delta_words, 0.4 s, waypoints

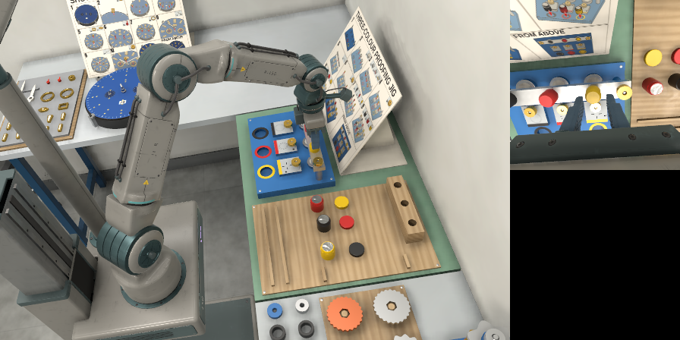R 30 913 878, 1 100 0, 10 0 -100, 34. Base. Camera 1037, -11 75 65, 99 14 0

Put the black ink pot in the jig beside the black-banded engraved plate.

R right 2 down 4 near 108 tipaway 0 B500500500
